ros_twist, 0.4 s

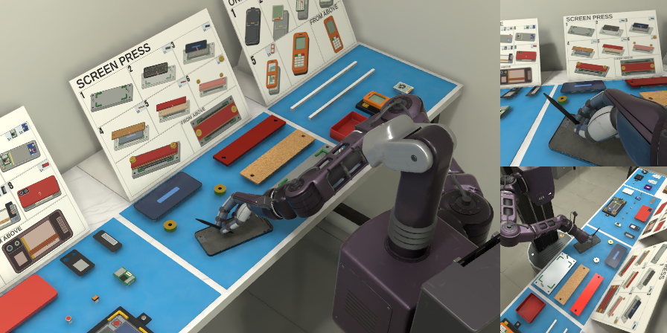R 476 48 37, 13 69 -71, 99 -15 4, 2, tips 13 32 104, 21 46 105, 4 46 104, -8 34 49, -17 32 45. Base. Camera -378 609 1105, 60 -45 -66, -59 -80 0

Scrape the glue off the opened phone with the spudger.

twist: {linear: {x: -0.020, y: -0.157, z: 0.000}, angular: {x: 0.00, y: 0.00, z: 0.00}}
gripper: {position: 0.000}
thumb: {thumb_x: 0.000, thumb_y: 0.000, thumb_z: 0.000}
index: {index_x: 0.000, index_y: 0.000, index_z: 0.000}
middle: {middle_x: 0.000, middle_y: 0.000, middle_z: 0.000}
ring: {ring_x: 0.000, ring_y: 0.000, ring_z: 0.000}
little: {little_x: 0.000, little_y: 0.000, little_z: 0.000}
cmd_vel: {linear: {x: 0.000, y: 0.000}, angular: {z: 0.000}}
